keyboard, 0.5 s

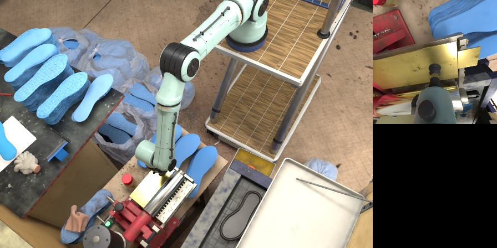R -229 1280 437, 8 99 -7, 63 0 77, 0. Camera 1475, -9 88 46, 100 10 0

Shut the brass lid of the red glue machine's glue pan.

> f2 s1 j1 z40
